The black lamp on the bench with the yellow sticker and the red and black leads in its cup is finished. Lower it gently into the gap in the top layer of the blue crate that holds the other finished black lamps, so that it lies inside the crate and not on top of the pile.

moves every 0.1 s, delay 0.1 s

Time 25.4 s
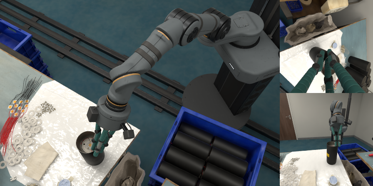C560 R462722318466585459492454412013e527656393

hold
hold
hold
hold
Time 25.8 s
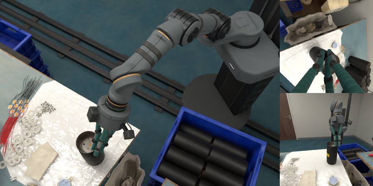C560 R462722318465585460492455411012e527656392

hold
R501489500
R504477502
R512465507497500498500
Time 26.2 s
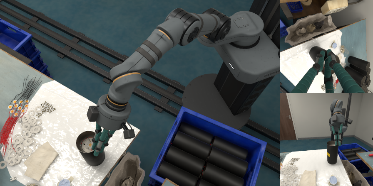C560 R463718319466585459491454412011e528654393

R524461510494500496500
R535467512490501493500
R542478512488501490500
R548488513487500488500
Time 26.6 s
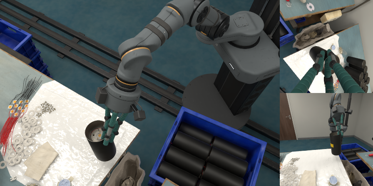C560 R474705322472582450487445418011e533645402

R552495513488499487500
R554500514490499487500
R555503514492499487500
R554507513493499486500
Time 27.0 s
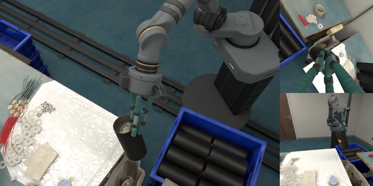C560 R496703328486576436476435428011e542636419

R554511513495499486500
R553514512496499486500e512498521
R553516512497499487500e511500518
R552518513498499486500
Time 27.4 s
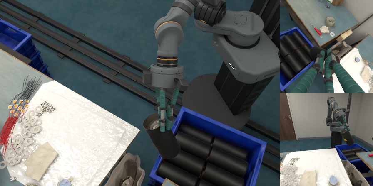C560 R519708334500571430463435434011e549632430

R551519512498499486500
R551522511499499486500
R550524512500500486500
R549526512501500485500
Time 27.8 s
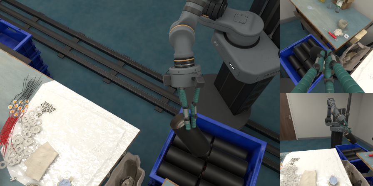C560 R541716339514568428451442435011e553633436

R547528512501501485500
R545530511501501484500
R545532511502501484500
R543534511502502485500
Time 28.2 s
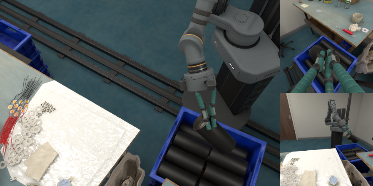C560 R561728344528564428438455436011e556636434

R541535511502502485500
R539536511503502485500
R535536510503502485500e503528480
R528530508502502488500
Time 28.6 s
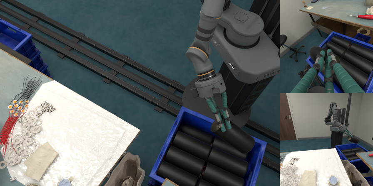C560 R579744348539559429427472437011e558646427

R520522506501501491500
R510512504501501495500
R503504501501500498500
hold
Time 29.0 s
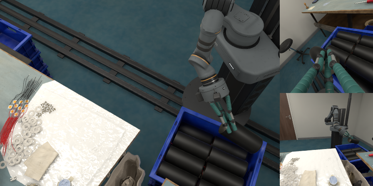C560 R586752350543555429423482439011e559655421

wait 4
R500499500
hold
hold
hold
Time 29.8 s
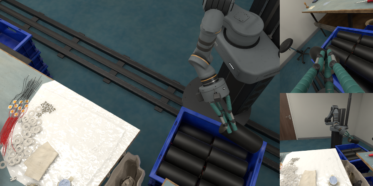C560 R586752350543555429423482439011e559655421

R500509501499500499500
R499519502499500498500
R498527501498500496500
R498532501497500494500
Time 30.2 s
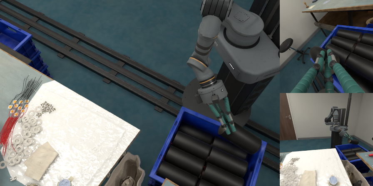C560 R586757351545554428423482439011e558659419

R499534501496500492500
R499532501496500491500
R499528501497500492500
R499525501497500494500
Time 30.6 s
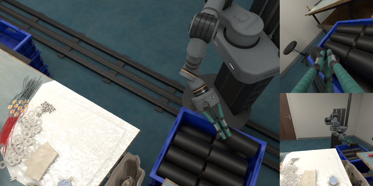C560 R585773351551543426421489439011e549683412

R500520500
R500516500
R500513500
R500511501500500499500
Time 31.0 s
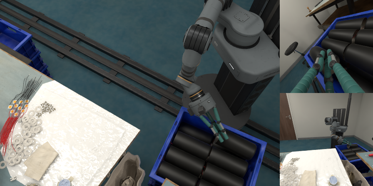C560 R585780351552540425421490439011e548691411

R500509501
R500507500500500500500
R500504500
hold
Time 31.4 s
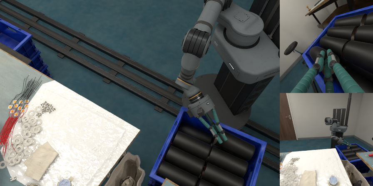C560 R585784351553540425421490439011e547695410

hold
R499501499500500502510
R498502498499499504512
R497504499498497507500e502499503
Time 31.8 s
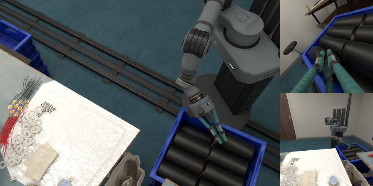C560 R585784351552541425421488439013e548695410

R497503498497495510521e504497505
R499504498496494512500
R499505497496494512515
R500505498497494511500
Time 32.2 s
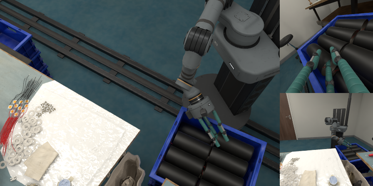C560 R584786350551545427429474435037e549694411

R500503499498495510509
R497498505498497506500
R493493510
R490490513
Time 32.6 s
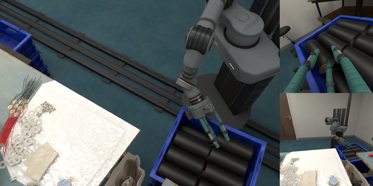C560 R583786352550548428437464432049e549691413

R491489513
R491486513501500500500
R491483513502500501520
R491477513505500504500
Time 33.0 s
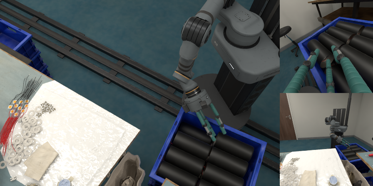C560 R579781357550549428437464431049e546687416

R491472513509500506540
R493466510512500508500
R495462508513499509540
R496461506511500507534
